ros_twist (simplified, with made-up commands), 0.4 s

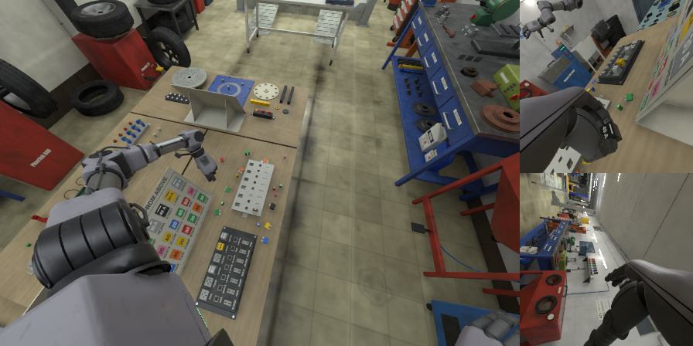R 509 -376 1269, 72 -62 -30, 67 53 51, 96, tips 15 -12 123, 26 105 124, 5 106 125, -16 106 122, -40 102 103. L 260 541 971, 0 1 -100, -1 100 1, 22, tips 14 -27 124, 22 -63 126, 5 -65 125, -12 -42 56, -28 -40 51. Base. Camera 201 51 1763, 31 38 -87, 78 -63 0

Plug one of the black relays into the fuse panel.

right_twist: {linear: {x: 0.000, y: 0.000, z: 0.000}, angular: {x: 0.00, y: 0.00, z: 0.00}}
right_gripper: {position: 0.096}
right_thumb: {thumb_x: 0.000, thumb_y: 0.000, thumb_z: 0.000}
right_index: {index_x: 0.000, index_y: 0.000, index_z: 0.000}
right_middle: {middle_x: 0.000, middle_y: 0.000, middle_z: 0.000}
right_ring: {ring_x: 0.000, ring_y: 0.000, ring_z: 0.000}
right_little: {little_x: 0.000, little_y: 0.000, little_z: 0.000}
left_twist: {linear: {x: 0.000, y: 0.000, z: 0.000}, angular: {x: 0.00, y: 0.00, z: 0.00}}
left_gripper: {position: 0.007}
left_thumb: {thumb_x: 0.000, thumb_y: 0.000, thumb_z: 0.000}
left_index: {index_x: 0.000, index_y: 0.000, index_z: 0.000}
left_middle: {middle_x: 0.000, middle_y: 0.000, middle_z: 0.000}
left_ring: {ring_x: 0.000, ring_y: 0.000, ring_z: 0.000}
left_little: {little_x: 0.000, little_y: 0.000, little_z: 0.000}
cmd_vel: {linear: {x: -0.010, y: -0.010}, angular: {z: -0.013}}
